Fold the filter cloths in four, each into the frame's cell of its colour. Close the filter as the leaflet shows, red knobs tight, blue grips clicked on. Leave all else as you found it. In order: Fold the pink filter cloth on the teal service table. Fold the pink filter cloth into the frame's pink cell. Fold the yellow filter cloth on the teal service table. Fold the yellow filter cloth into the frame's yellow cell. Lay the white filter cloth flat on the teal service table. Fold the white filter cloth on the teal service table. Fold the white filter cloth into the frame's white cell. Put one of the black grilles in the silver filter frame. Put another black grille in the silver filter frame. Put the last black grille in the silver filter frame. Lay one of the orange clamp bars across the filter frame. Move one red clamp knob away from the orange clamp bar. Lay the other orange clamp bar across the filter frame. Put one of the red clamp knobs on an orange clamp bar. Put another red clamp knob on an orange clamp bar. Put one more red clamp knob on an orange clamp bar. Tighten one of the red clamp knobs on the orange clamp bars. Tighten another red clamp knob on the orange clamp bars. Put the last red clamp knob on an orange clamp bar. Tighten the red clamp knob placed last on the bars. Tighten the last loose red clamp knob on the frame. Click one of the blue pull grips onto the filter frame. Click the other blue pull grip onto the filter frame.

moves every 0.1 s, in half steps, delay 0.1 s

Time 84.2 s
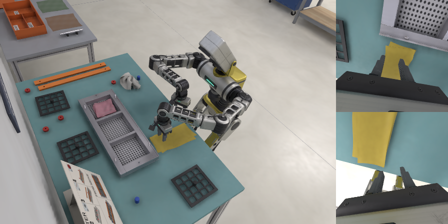C546 R546796528502600498410503543047e506750589 L522792472501600497445503583041e593744464

R487498491504466505503 L536496452
R489500488501466503500 L539500454502500501500
R490500482499464502504 L542500453500500500503
R489500476500464500500 L545500455
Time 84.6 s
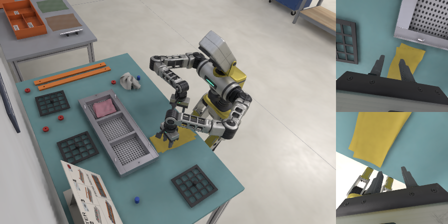C546 R544796526500600500402500518054e507750587 L531791462500600500445500584044e602745458

R491500473500464500504 L548500459
R493500470500464500500 L553500463500500500500
R493500467500464500503 L553500465500500500503
R493500462500466500500 L555500466
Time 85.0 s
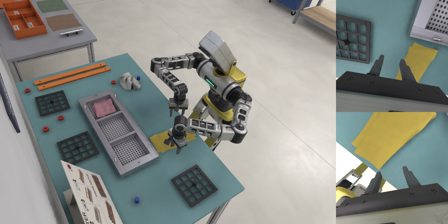C546 R542796519500600500400500490061e509751582 L542791453500600500445500584047e613746453

R494500458500466500504 L558500469
R493500455500464500500 L559500471e560498489
R494500453497464501503 L561500472
R495500452497464501500 L561500475
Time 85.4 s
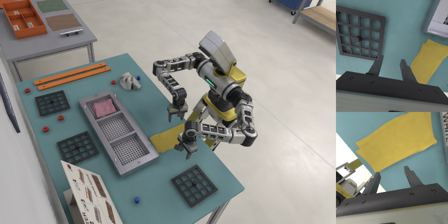C546 R540796510500600500406501465068e513751575 L555791447500600500445500584047e626747450

R496500450500466500500 L560500477500500500503
R495500459500474500500 L545500482
R496500473499482502500 L531500489
R498500489 L515500495
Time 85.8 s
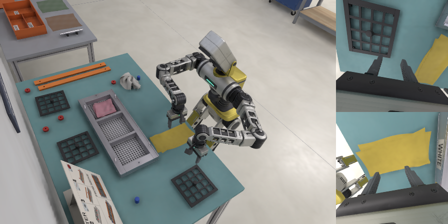C546 R540796501500600500416500446068e518751569 L565791443499600500445500584050e636748450

hold
hold
hold
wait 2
R499512494e503502495
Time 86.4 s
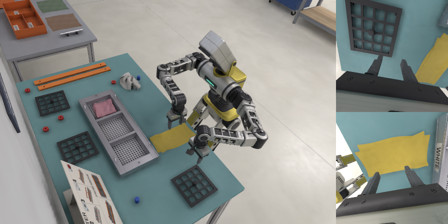C546 R540796501500600500416500446068e518751569 L565791443500600500445500584050e636748450

R499528490e505506492
R500542486
R499550483
R499554480
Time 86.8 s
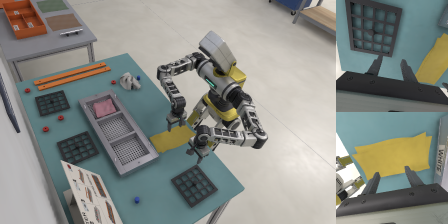C546 R539803498500600500416500446068e519754567 L565791443500600500445500583050e636749450

R500552481
R499540487
R500526493
R500516496
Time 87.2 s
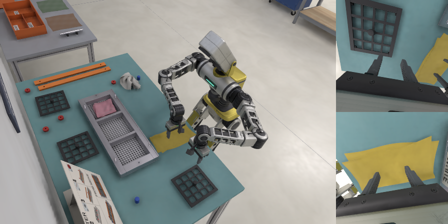C546 R539813495500600500416500446068e521759565 L565791443500600500445500584050e636749450

R499512497
R500512500
R500516500
R500516500
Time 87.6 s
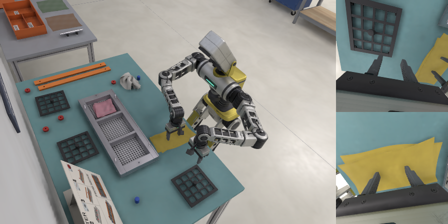C546 R539816495500600500416500446068e522761564 L565791443500600500445500584050e636749450

R500516500
R500512500
R499508502
hold
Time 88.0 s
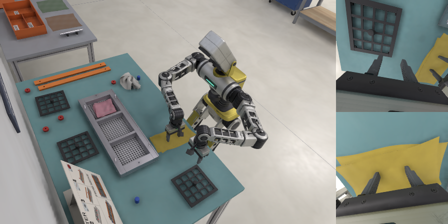C546 R539819494500600500416500446068e522762564 L565791443500600500445500584050e636749450

hold
R500504500500500500490
R500504500500500500490
hold
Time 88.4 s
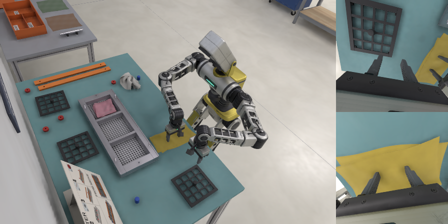C546 R539819494500600500416500446059e522762565 L565791443500600500445500584050e636749450

R500504500501500498504
R500504500501500498494
R500504500500500500490
hold
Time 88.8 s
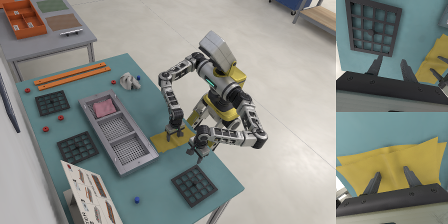C546 R539819494500600500416500446053e522762565 L565791443500600500445500584050e636749450

hold
R499504502500500500490
R499504502500500500490
R500504500500500500504
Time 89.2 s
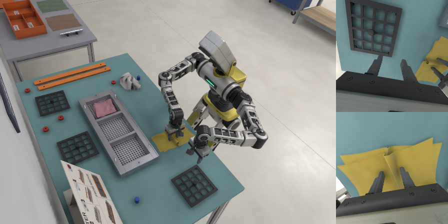C546 R539819494500600499416500446043e521762565 L566791443500600500445500584050e636749450

hold
R500504500501500498490
R500504500501500498490
hold
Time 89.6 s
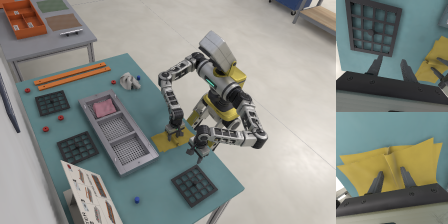C546 R539819494501600499416500446037e521762565 L565791443500600500445500584050e636749450

hold
R502504501502500501490
R502504501502500501490
R500504500500500500504
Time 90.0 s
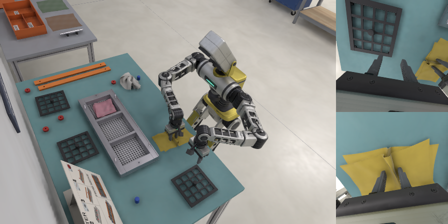C546 R539819494500600500416500446027e522762564 L565791443500600500445500584050e636749450

hold
hold
R499504502500500500490
R499504502500500500490
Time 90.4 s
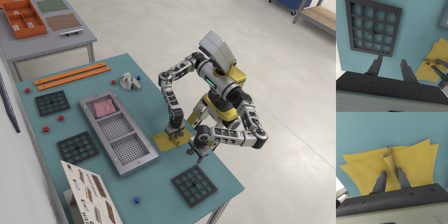C546 R539819494500600499416500446031e521762565 L565791443500600500445500584050e636749450

R500504500500500500490
hold
R502504501501500498490
R502504501501500498490
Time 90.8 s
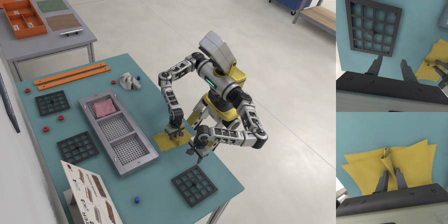C546 R539819494500600499416500446012e521762565 L565791443500600500445500584050e636749450

R500504500500500500503
hold
hold
R500504500502500501493
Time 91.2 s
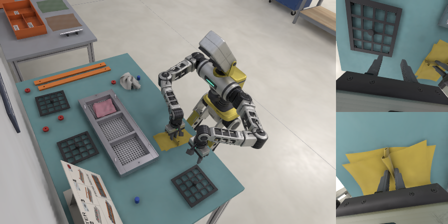C546 R539819494500600499416500445015e521762565 L565791443500600500445500584050e636749450

hold
hold
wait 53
R501494503
R499482502
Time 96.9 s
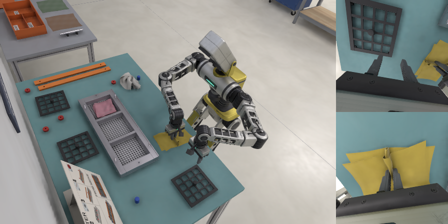C546 R539818494500600500416500445008e522762564 L565791443500600500445500584050e636749450

R497470501500500500495e498476499
R498462499
R500460500
R497462501
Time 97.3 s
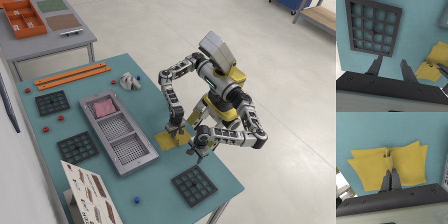C546 R539812494500600500416500445004e521757565 L565791443500600500445500583050e636749450

R496462500
R496462500 L500500500
R497464501
R494464501
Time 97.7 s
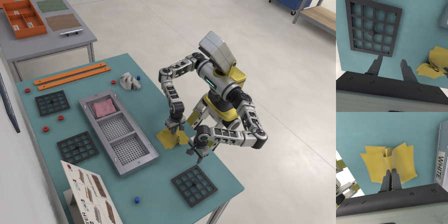C546 R538803495500600500416500445004e522753565 L565791443500600500445500584050e636749450

R493464500
R492464502
R491466503
R486466503
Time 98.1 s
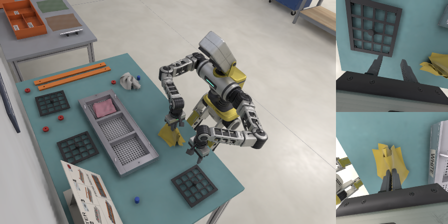C546 R537796495500600500416500445004e522750565 L565791443500600500445500584050e636749450

R483466504
R481466507
R480466509
R478468508
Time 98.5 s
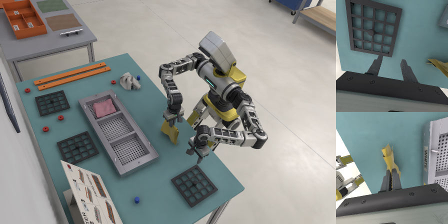C546 R533788496500600500416500445004e521746566 L565791443500600500445500584050e636749450

R482476505
R489486502
R496492502
hold
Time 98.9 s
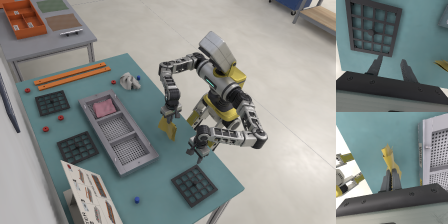C546 R530784497500600500416500445004e521744567 L565791443500600500445500584050e636749450

R500500500
hold
hold
hold
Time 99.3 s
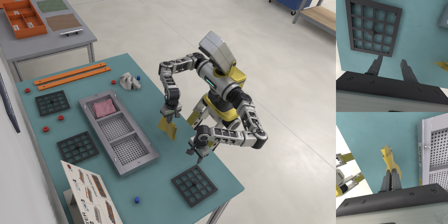C546 R530783497500600500416500445004e521744567 L565791443500600500445500584050e636749450

hold
hold
R486494503499500502500e496490507
R471488508497500505500e489486517
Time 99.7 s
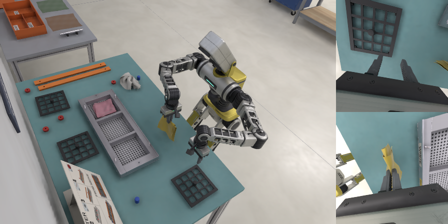C546 R530783497500600500416500445004e521744567 L565791443500600500445500584050e636749450

R457482511493500507500
R450480511492500512500
R446478510492500512500
R446480510492500512500
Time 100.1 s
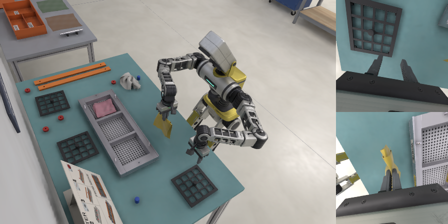C546 R520779499493600495416491446004e517741573 L565791443500600500445500584050e636749450

R446484510492500512500
R444484509492500512500
R445486507492500512500
R445486507492500512500
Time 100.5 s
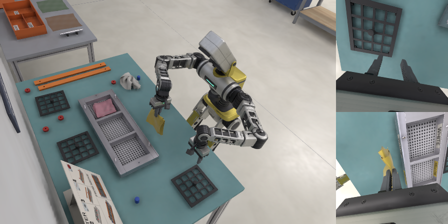C546 R508776501485598489418482446004e514740577 L565791443500600500445500584050e636749450

R445490507492500512500
R444492506492502512500
R445496505492500512500
R445498505492500512500e490496520
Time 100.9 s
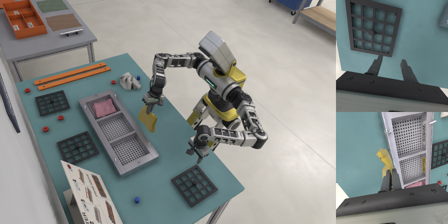C546 R496774503477596484419472448004e511740582 L565791443500600500445500584050e636749450

R443500504491500513500
R440498504490500515500
R442500505491500513500
R440500504491500513500
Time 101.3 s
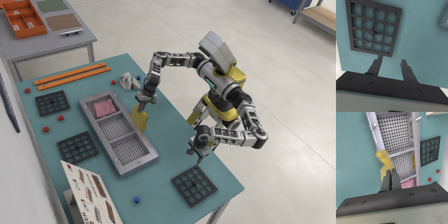C546 R483774504467592478423461450004e509740586 L565791443500600500445500584050e636749450

R441502503491500513500
R441502503491500513500
R441502500491500513500
R441502500491500513500
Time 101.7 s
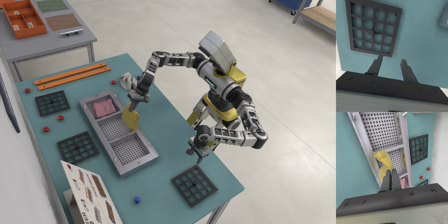C546 R471774505459587473427451452004e507742588 L565791443500600500445500584050e636749450

R442504498491502513500
R443504496490500515500
R448504492490500515500
R449506491491500513500e499506497
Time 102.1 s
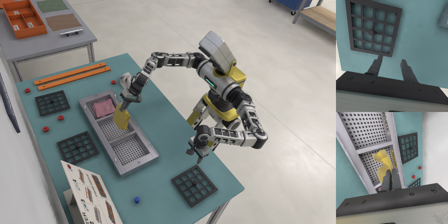C546 R458775504450580467433440456004e506745589 L565791443500600500445500584050e636749450

R451510487491500513500
R454516487491500513500
R455526485492500512500
R455530485492500512500
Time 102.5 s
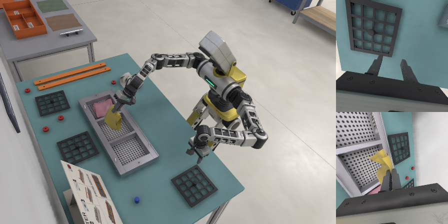C546 R447778501443573463439432460004e507748587 L565791443500600500445500584050e636749450

R465524487493500510500
R479516491496500507500
R491506496
R497502498
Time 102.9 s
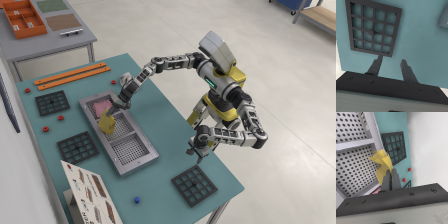C546 R441782499439568460443427463004e507751585 L565791443500600500445500584050e636749450

hold
hold
hold
hold
